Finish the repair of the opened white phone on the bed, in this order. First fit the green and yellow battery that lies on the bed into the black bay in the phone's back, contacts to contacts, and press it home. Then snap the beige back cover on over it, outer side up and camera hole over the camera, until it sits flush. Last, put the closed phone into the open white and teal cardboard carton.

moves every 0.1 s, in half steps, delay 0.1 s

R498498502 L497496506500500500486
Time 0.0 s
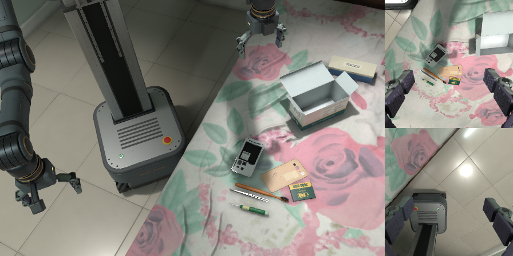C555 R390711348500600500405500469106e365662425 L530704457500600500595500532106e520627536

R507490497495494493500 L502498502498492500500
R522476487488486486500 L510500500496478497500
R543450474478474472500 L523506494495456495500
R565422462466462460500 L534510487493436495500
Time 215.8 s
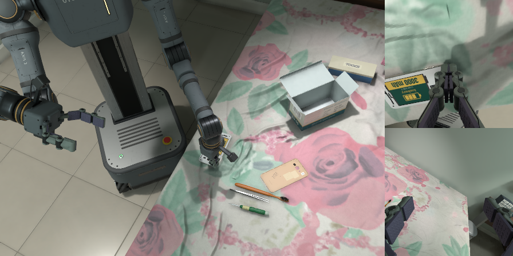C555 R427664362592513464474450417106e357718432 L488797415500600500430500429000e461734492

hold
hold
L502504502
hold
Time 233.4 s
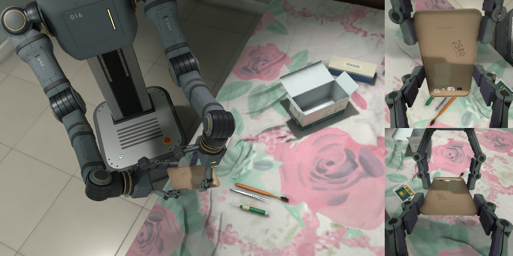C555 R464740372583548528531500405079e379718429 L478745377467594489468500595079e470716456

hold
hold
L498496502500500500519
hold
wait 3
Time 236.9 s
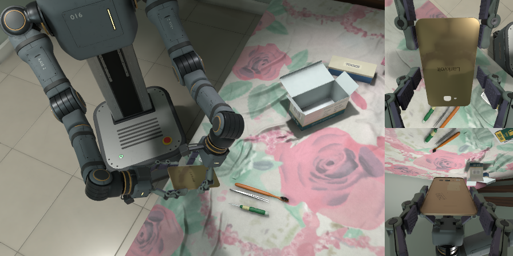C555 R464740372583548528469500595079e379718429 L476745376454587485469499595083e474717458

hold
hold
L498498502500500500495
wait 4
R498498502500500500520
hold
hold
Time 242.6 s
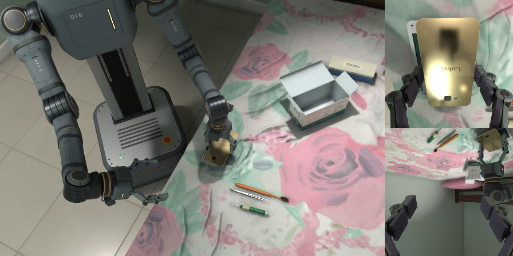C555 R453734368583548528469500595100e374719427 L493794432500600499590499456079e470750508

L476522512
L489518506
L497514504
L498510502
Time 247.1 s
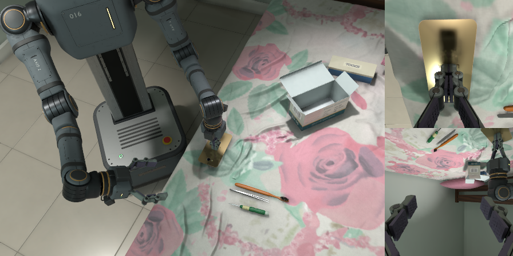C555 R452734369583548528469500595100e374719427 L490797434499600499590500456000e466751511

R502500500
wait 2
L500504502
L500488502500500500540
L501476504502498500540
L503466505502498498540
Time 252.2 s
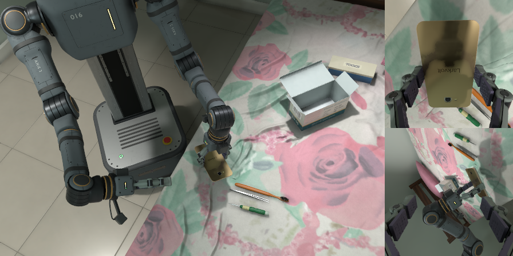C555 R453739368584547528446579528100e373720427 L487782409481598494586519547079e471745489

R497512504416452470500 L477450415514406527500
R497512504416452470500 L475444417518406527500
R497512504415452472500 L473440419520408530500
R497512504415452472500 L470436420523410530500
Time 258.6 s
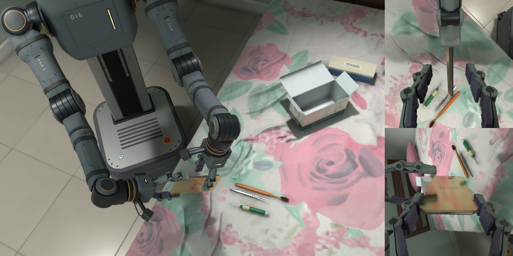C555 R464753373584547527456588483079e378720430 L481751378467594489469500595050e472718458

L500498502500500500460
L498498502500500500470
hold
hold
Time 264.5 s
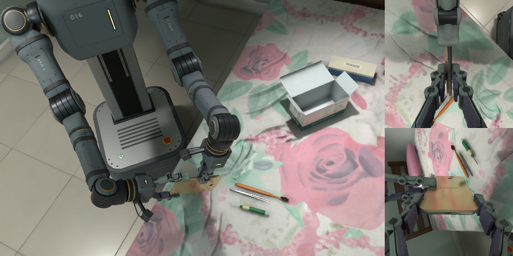C555 R464753372584547527455588485079e378719429 L481751378467594489469500595009e472718458

hold
R497498504
hold
hold
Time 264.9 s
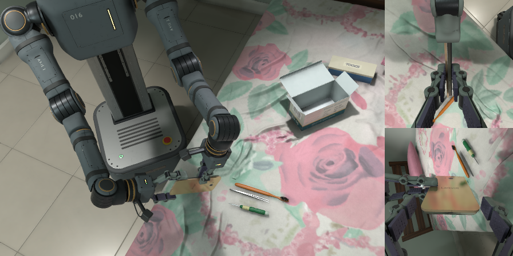C555 R464753372584547527456588485100e378719429 L481751378467594489469500595009e472718458

R492494501
R479486495
R461476490 L508498503
R446468485 L531504509498500498500
R440466484 L564504516496498497500
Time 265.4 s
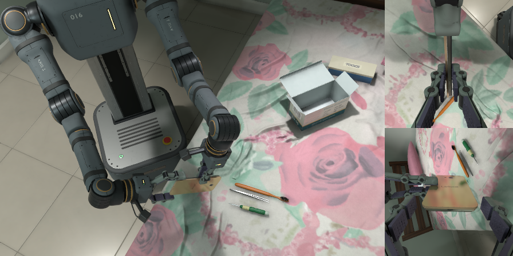C555 R461752372584547527456588485100e377720429 L481751378467594489469500595009e472718458

R447470487500500500500 L603496525493496493500
R461476494 L635482530489496490500
L652464535488494486500
L657454542488494486500
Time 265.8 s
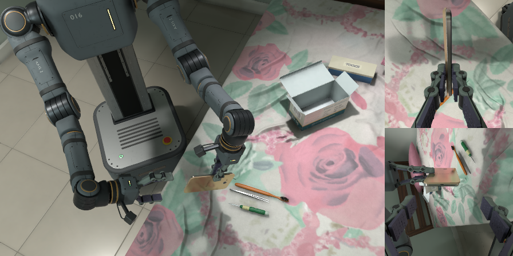C555 R453748369584547527456588485100e373723429 L494751381470594486468504595009e479717461

L655452554490492484500
L651458567492492485500
L647468583497494483500
L641474594501494484500
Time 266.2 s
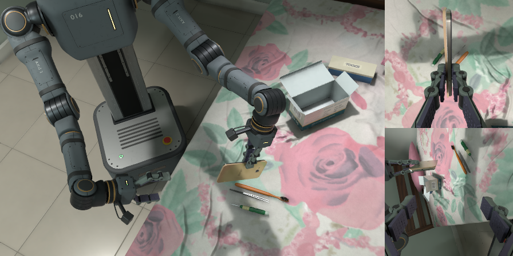C555 R452747369584547527456588485100e372723429 L519745388478595480465512593009e491713467

L633482607507494485500
L625486616510494487500
L617490626512496488500
L610490631514496488500
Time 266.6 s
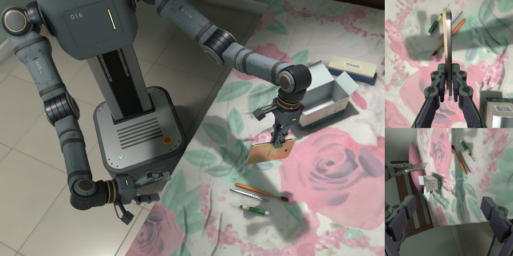C555 R452747369584547527456588485100e372723429 L541742403486597481463513592009e501711476

L603488638516496488500
L599488642518496489500
L594490645518496489500
L592494647518496489500
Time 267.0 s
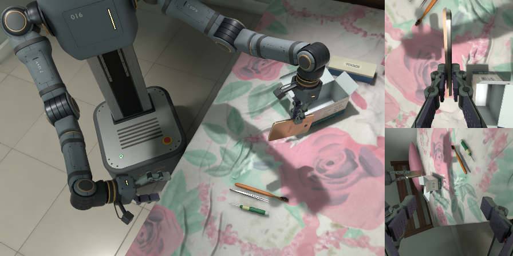C555 R452747369584547527456588485100e372723429 L558741423492599488462508592009e509710487

L591500649518496487500
L590506646516498486500
L590512646517500484500
L587516640515500484500
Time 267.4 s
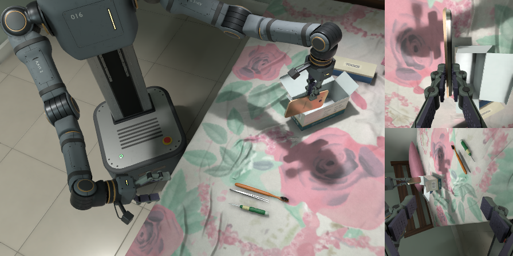C555 R452747369584547527456588485100e372723429 L571742443498600496461503592009e515707500

L580516629513500482500
L570514609511502484500
L551508583508502487500
L533502556506502491500
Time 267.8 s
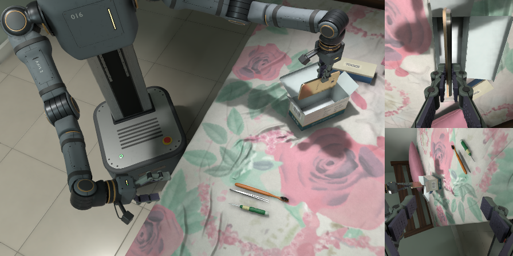C555 R452747369584547527456588485100e372723429 L587745466507600504461499592009e518704512

L517498531
hold
hold
L497496504
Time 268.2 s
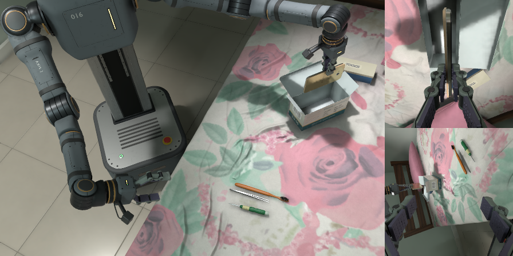C555 R452747369584547527456588485100e372723429 L591746473511599507461498592009e519703516

hold
hold
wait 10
L496512499
L495532495
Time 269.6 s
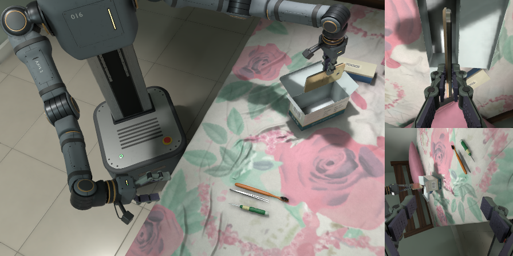C555 R452747369584547527456588485100e372723429 L592746473511599507461498592009e519703516

L493564493
L493588491
L495606495
L496610497
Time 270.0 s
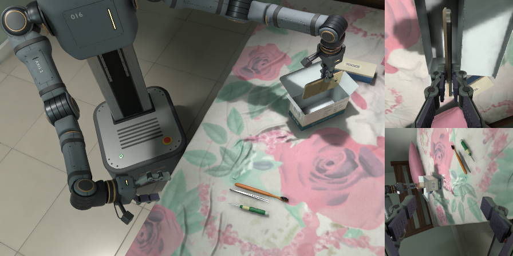C555 R452747369584547527456588485100e372723429 L591756472511599507461498592009e518706514

L498604500498498498500
L498594502
L496578501
L496562501
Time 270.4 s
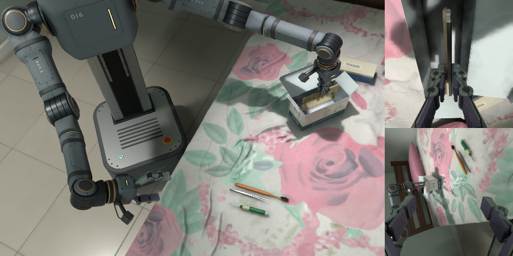C555 R452747369584547527456588485100e372723429 L591773471511599506461499592009e516711511

L494544501
L494530501500502500500
L494520501
L496514501
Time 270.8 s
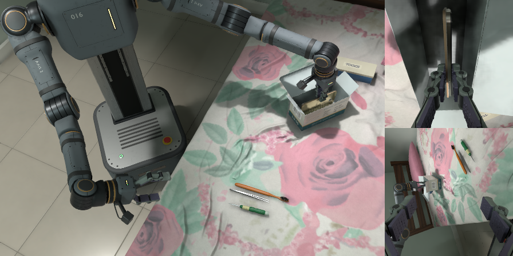C555 R452747369584547527456588485100e372723429 L591781471512599506461499592009e514713508

hold
hold
hold
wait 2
L498498502500500500500
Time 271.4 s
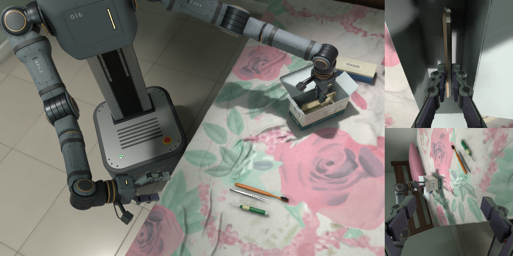C555 R452747369584547527456588485100e372723429 L591782471512599507461498592009e514714507

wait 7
L498496502500500500510
L498496502500500500507
hold
hold
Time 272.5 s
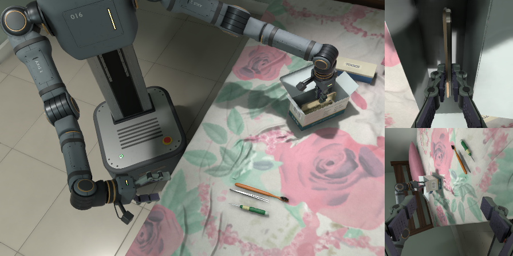C555 R452747369584547527456588485100e372723429 L591782471512599507461498592011e514714507

hold
L496492501
L494488501
L494478501
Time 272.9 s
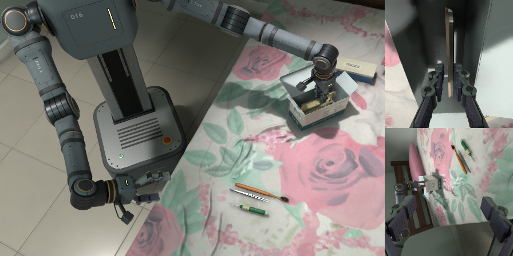C555 R452747369584547527456588485100e372723429 L591782471512599507461498592016e514714507

L492466501
L494454501
L494446501
L496428499498500502500
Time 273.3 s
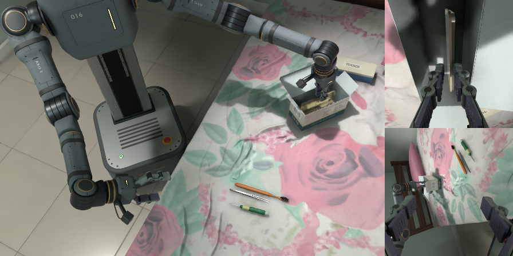C555 R452747369584547527456588485100e372723429 L590777471512599507461498592016e514713510

L498406500
L498394502
L496396501500500500534
L493416503
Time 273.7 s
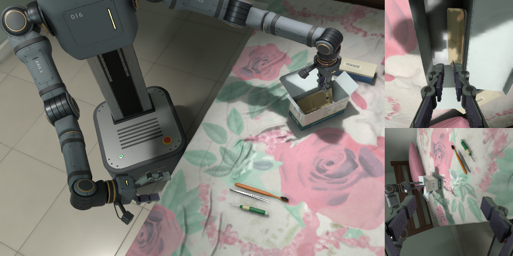C555 R452747369584547527456588485100e372723429 L591764471512599506461499592016e516710513

L493440503
L495462503
L495480503
hold
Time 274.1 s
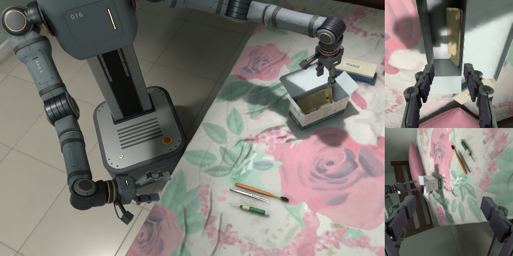C555 R452747369584547527456588485100e372723429 L590755471512599507461499592050e518706515

hold
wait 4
L495496503
hold
hold
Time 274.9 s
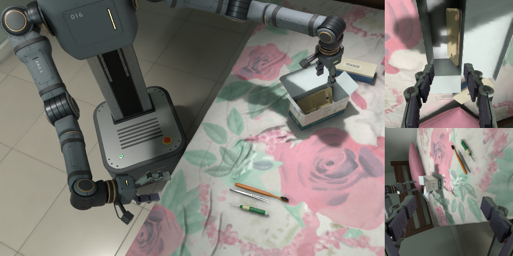C555 R452747369584547527456588485100e372723429 L590754471512599506461499592050e518706516

hold
hold
hold
hold
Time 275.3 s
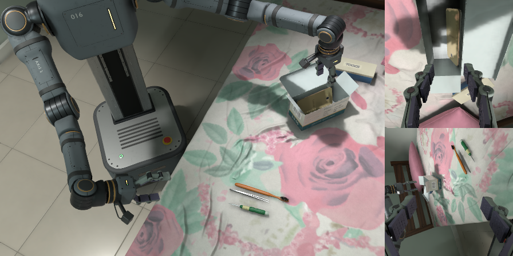C555 R452747369584547527456588485100e372723429 L590754471512599506461499592050e518706516

hold
hold
hold
hold
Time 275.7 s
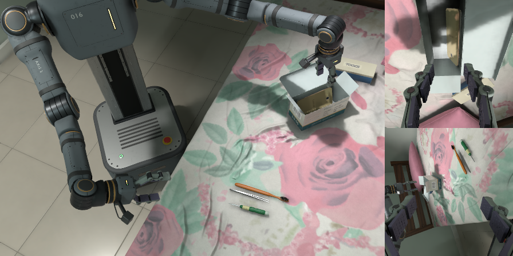C555 R452747369584547527456588485100e372723429 L590754471512599507461499592050e518706516

done
